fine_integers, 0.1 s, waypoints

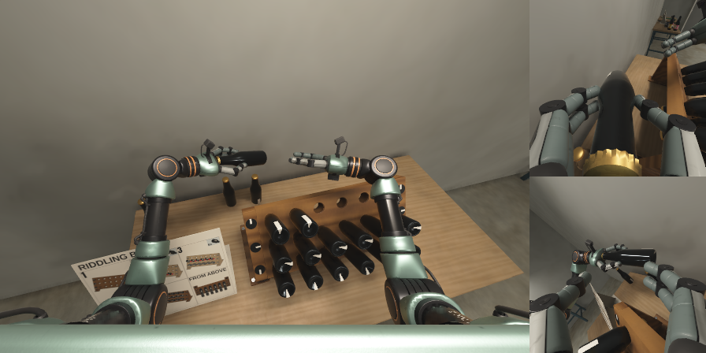R 552 -97 414, 27 96 -9, 72 -26 -65, 73, tips 0 -46 145, 12 44 147, -12 45 147. L 592 90 367, 52 -75 -40, -82 -58 1, 44, tips 0 30 145, 12 -31 147, -12 -31 146. Base. Head 0 52. Camera 130 0 862, 62 0 -78, 0 -100 0
55176,-9703,41382,-16556,-5020,-8570,7341,0,-4594,14536,1152,4441,14685,-1151,4474,14663,59197,8974,36654,20165,-10347,13157,4405,0,3008,14508,1151,-3143,14662,-1152,-3072,14636,0,0,0,2,8996

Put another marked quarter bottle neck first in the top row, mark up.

57770,-7310,43944,-15843,-898,-6130,7338,0,-4561,14529,1151,4476,14686,-1152,4466,14662,59543,6498,41912,18064,-9666,16207,2990,0,-314,13147,1152,-348,13760,-1152,-380,13756,55,-4,-7,-23,9001
